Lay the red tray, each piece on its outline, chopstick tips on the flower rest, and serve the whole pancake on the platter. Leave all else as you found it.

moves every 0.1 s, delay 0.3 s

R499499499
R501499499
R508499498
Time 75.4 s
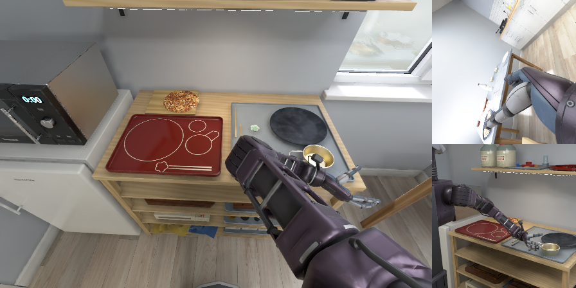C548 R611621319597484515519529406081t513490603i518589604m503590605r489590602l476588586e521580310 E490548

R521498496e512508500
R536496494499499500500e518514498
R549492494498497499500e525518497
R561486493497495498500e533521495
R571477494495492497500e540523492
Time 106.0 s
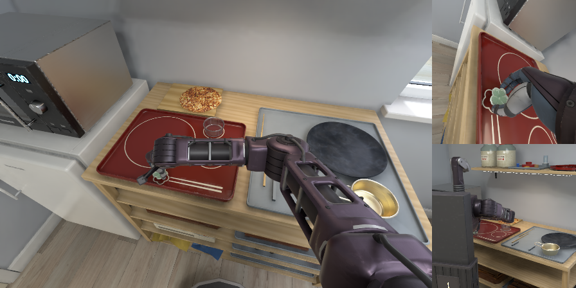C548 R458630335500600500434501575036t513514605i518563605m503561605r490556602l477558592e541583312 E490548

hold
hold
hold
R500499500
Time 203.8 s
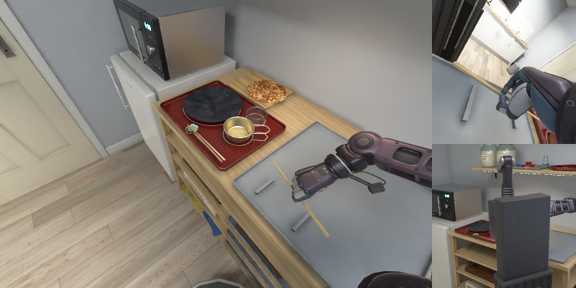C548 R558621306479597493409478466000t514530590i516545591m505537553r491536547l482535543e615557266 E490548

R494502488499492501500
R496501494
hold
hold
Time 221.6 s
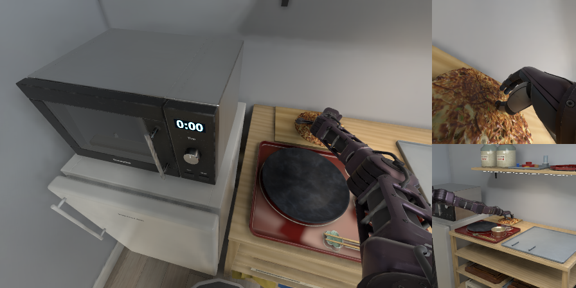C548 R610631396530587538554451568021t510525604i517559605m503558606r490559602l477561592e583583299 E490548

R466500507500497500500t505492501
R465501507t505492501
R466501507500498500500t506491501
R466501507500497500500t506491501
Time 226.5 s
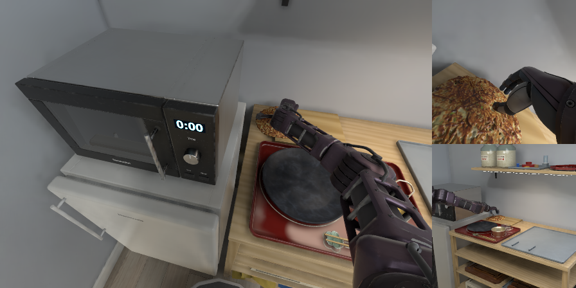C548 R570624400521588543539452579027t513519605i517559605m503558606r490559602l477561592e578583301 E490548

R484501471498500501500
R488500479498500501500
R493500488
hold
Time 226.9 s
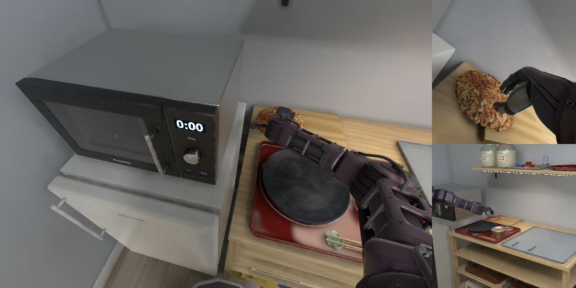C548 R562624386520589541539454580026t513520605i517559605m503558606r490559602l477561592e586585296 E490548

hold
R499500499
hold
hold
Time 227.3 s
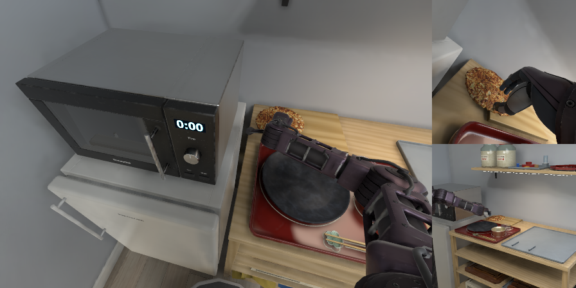C548 R559624381519590540540456580026t513520605i517559605m503558606r490559602l477561592e587585294 E490548

hold
R502499500 B499500502
R506499501500501500500 B497501505
R511499501500502500500 B495503508
R515499502500503500500 B493504511
R519499503500503500500 B491505514
R523499503500503500500 B489506516
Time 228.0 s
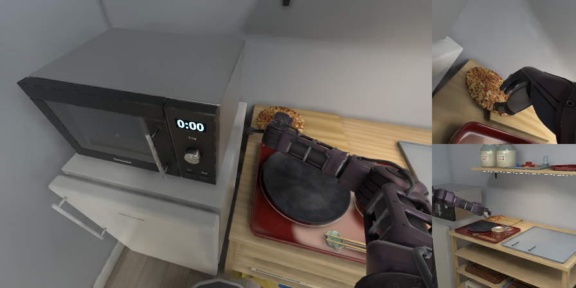C548 R560624381520590539540456580026t513520605i517559605m503558606r490559602l477561592e587585294 E490548

R526499503500504500500e508492497 B488506518
R527498502500504500500 B488506519
R530499503500504499500 B487507521
R530499503500504499500 B486508521
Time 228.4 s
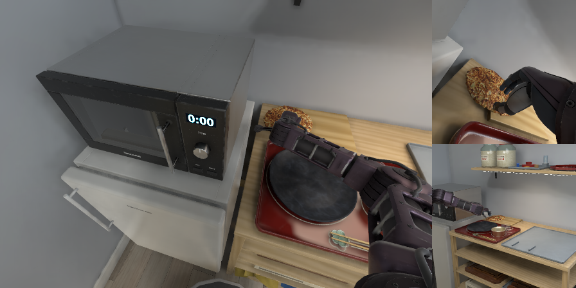C548 R569624382521590538544457579026t513520605i517559605m503558606r490559602l477561592e590584292 E490548

R529499502501505500500 B486507521
R529499501501505500500 B487507520
R529499501500504500500 B488506520
R526499501500504500500 B489506518
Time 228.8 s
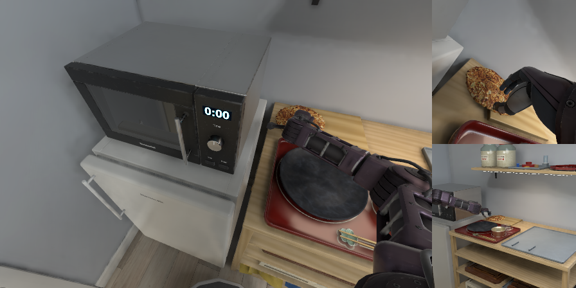C548 R582624384524590536548456576026t513520605i517559605m503558606r490559602l477561592e592581291 E490548

R521499501500503500500 B490505516
R517499500500503500500 B492505513
R514499499 B493504510
R510500500 B495502507
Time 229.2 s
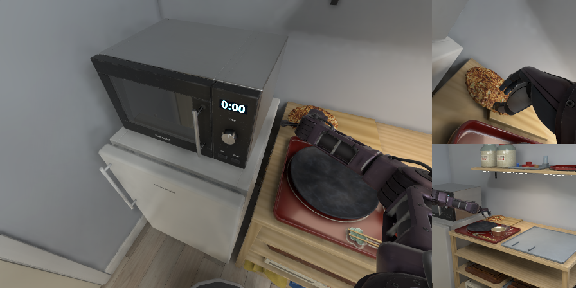C548 R594624385526590535553456572026t513520605i517559605m503558606r490559602l477561592e594580290 E490548

R506500499500501500500 B497501504
hold
R499499500
hold
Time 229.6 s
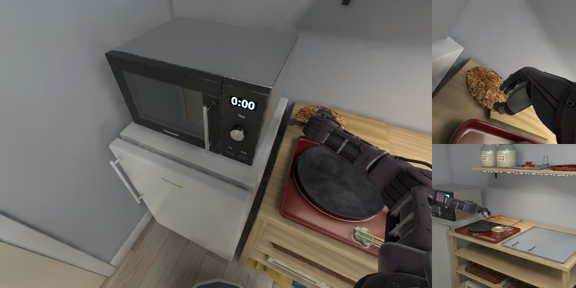C548 R599624385526590535555456571026t513520605i517559605m503558606r490559602l477561592e596580289 E490548

hold
hold
R500510501499500501500
R500520503498500502500
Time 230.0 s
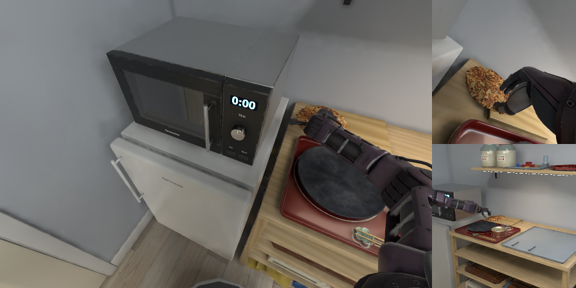C548 R600624385527590534555457571026t513520605i517559605m503558606r490559602l477561592e595580289 E490548

R501524504497500502500
R501520504
R501512505502500498500
R502504507505500496500
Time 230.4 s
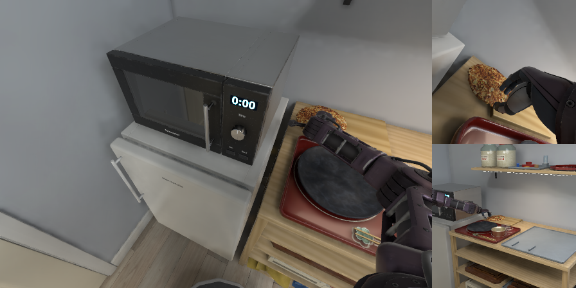C548 R600628386525591533556459572026t513520605i517559605m503558606r490559602l477561592e593581290 E490548

R503500510508500494500m500501500
R505500511510500493500m500501500
R504500511511500491500m500502500
R503500509511500491500
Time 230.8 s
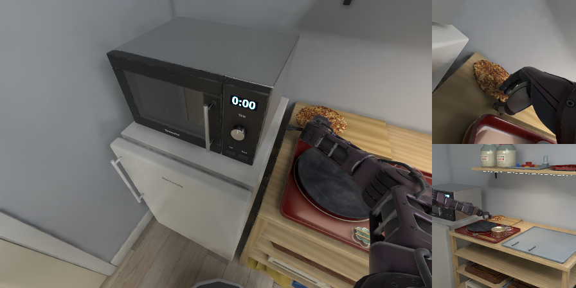C548 R601634388527590534555456571026t512520605i517559605m503558605r490559602l477561592e590585293 E490548

R502500507509500493500
R501499505507500495500
R501494504506500495500t501499500
R501490504505500496500
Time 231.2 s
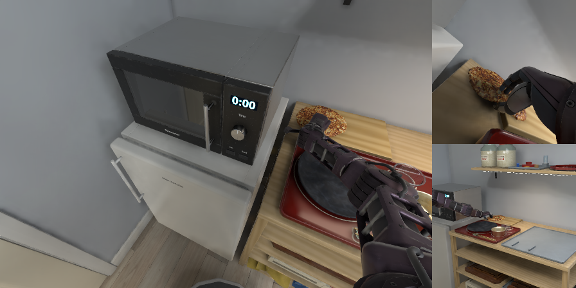C548 R603633393536581547549441564026t512521605i517559605m503559605r490559602l477561592e584588295 E490548

R501488505504500497500t501499500m500499500
R501489505504500497500
R501493503
Rt500501500
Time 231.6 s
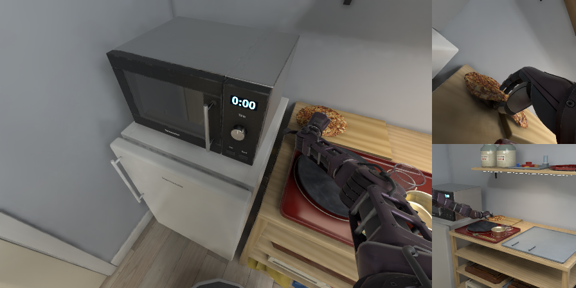C548 R604631395541574553545432558027t513520605i517559605m503559605r490559602l477561592e582589295 E490548

hold
hold
Rt499506501i501497501m500497501
hold
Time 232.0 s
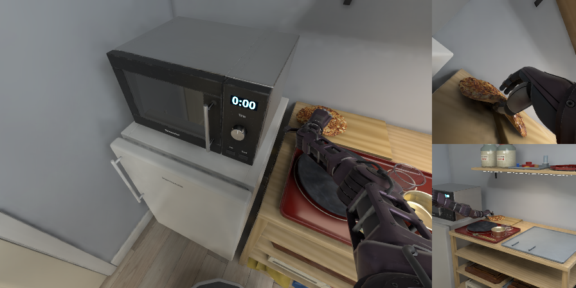C548 R605629397543571556543429556027t513519605i517559605m503558605r490559602l477561592e581589297 E490548

Rt500507500
Rt501509499i500497500m500497500
Rt502510499i500497500m500497500
Rt501508499i500497500m500497500
Ri500497500m500496500
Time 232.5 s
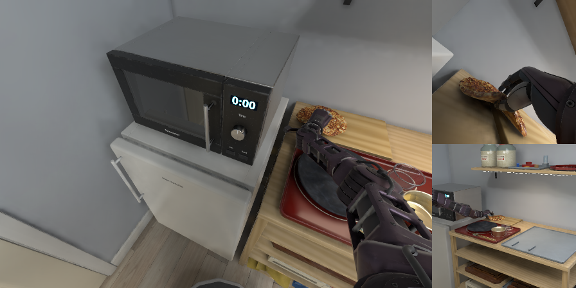C548 R605629397543571556543429556019t512524606i518556606m503555606r490559602l477561592e581589297 E490548

Ri500496500m500496500
Rt500501500i499496500m500496500
Ri499495499m500496499
hold
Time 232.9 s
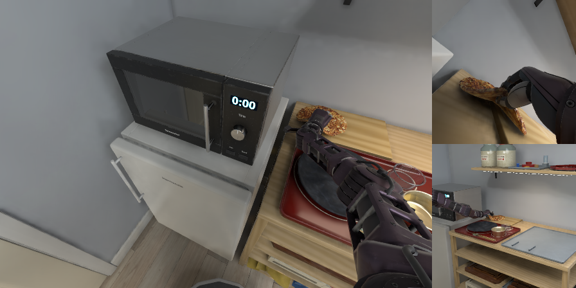C548 R605629397543571556543429556008t513532605i518552606m503551606r490559602l477561592e581589297 E490548

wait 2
R500492500502500498500
R501485501504500497500
R501481500505500497500
R501481500505500497500
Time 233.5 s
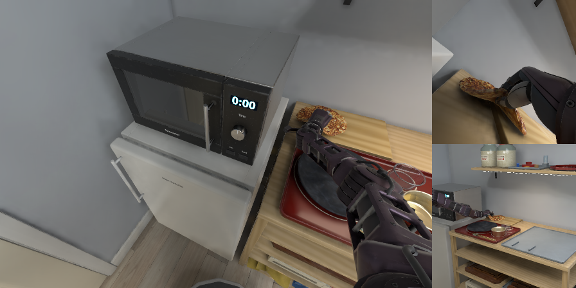C548 R605629397543571556543429556005t513531605i518548606m503548606r490559602l477561592e581589297 E490548

R501482499505500496500
R501481499505499496500
R500481499505498496500e509493498
R500481498505498497500
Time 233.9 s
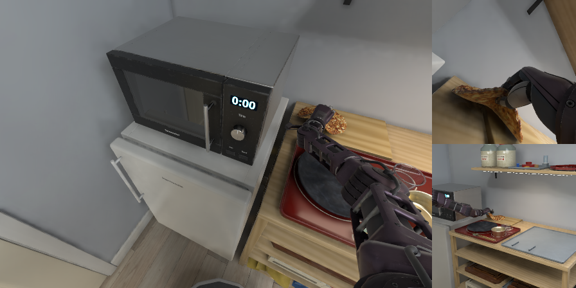C548 R605622398546566560540425552005t513531605i517548606m503547605r490559602l477561592e583588296 E490548

R500482496504497497500
R501483493504496497500
R503486486504496497500
R506489480504495498500
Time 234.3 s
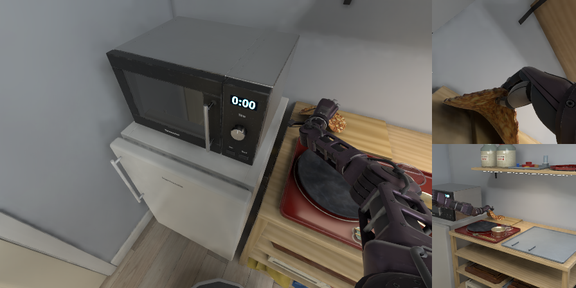C548 R606615398548559565535419547004t513531605i517548606m503547605r490559602l477561592e586585295 E490548

R508491474503493498500
R509493470502492498500
R509494468502493499500
R508495468502493499500
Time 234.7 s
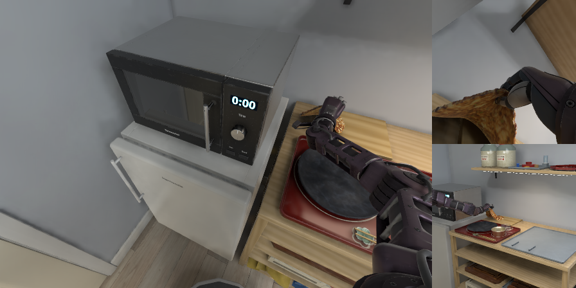C548 R608609393546553571529415545004t513530605i517548606m503547605r490559602l477561592e594583289 E490548

R507497469502492499500
R505497468502492499500
R503497468501493500500
R500498468501493500500
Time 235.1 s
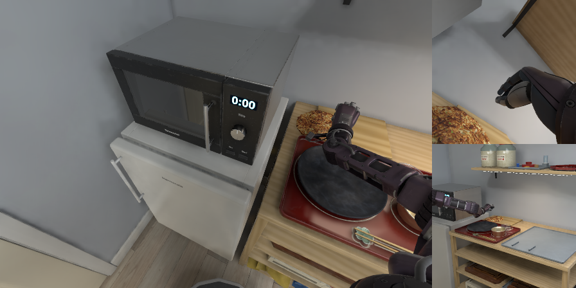C548 R611607380539550578522413545002t514532605i517547606m503547605r490559602l477561592e607576275 E490548

R498499468500493500500
R497499468500492500500
R496499468500492500500
R496499468500493499500
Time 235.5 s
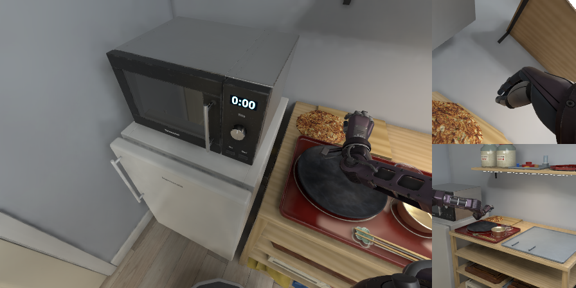C548 R612606368531549582518413545002t514532605i517547606m503547605r490559602l477561592e612569268 E490548

R496500468500493499500
R495500469500493500500
R494502470499493501500
R492505470498494500500
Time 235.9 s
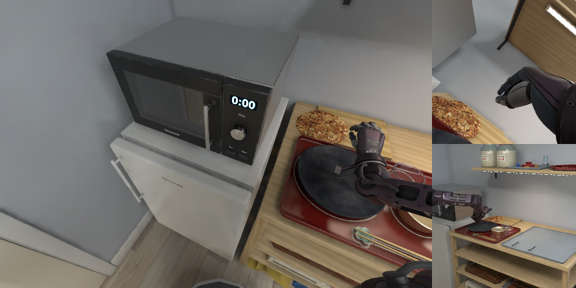C548 R611606355522549585512413547002t514532605i517547606m503547605r490559602l477561592e616559261 E490548

R490507471497494500500
R488510473496494500500
R488512475495495501500
R489514477495496501500
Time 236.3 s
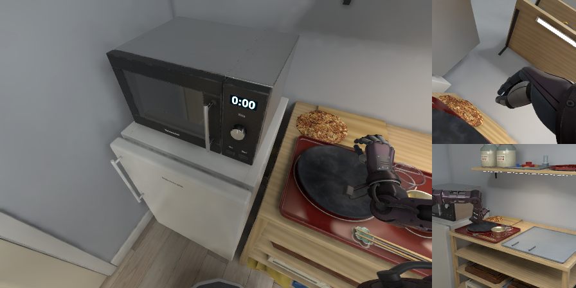C548 R608607342514550586508413549002t514532605i517547606m503547605r490559602l477561592e617551258 E490548

R490516480494496500500
R491517481493497500500
R491518482492498500500
R491519483491499501500
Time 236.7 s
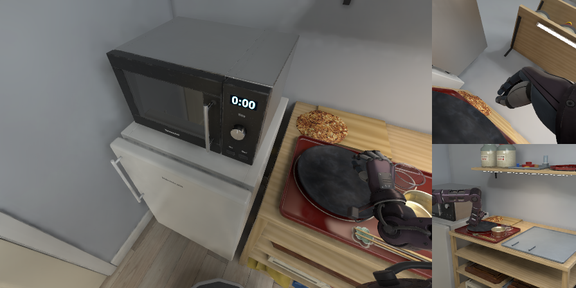C548 R604612331507555583505417555002t514532605i517547606m503547605r490559602l477561592e617548257 E490548

R491520484490499501500
R492519484490499500500
R493517486490500500500
R493515488491500500500
